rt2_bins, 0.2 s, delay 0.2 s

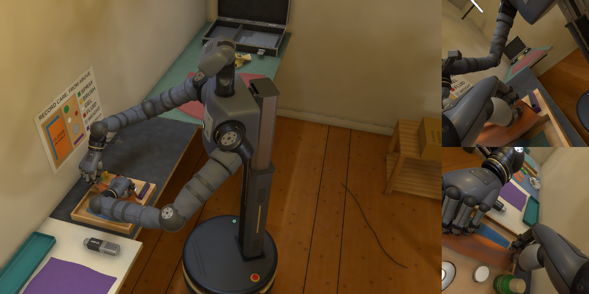R 597 -29 131, 0 0 -100, 57 82 0, 0, tips 16 41 123, 22 54 126, 4 56 125, -13 49 122, -28 51 109. L 465 44 107, -26 -44 -86, 48 72 -51, 0, tips 16 -38 123, 21 -53 124, 3 -48 126, -12 -47 122, -28 -49 109. Base. Camera 407 1260 1343, -20 -73 -65, -97 25 1

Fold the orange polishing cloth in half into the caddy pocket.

0 132 135 121 128 128 128 255 128 128 128 128 128 128 128 128 128 128 128 128 128 128 128 130 133 121 128 128 128 255 128 128 128 128 128 128 128 128 128 128 128 128 128 128 128 128 128 128
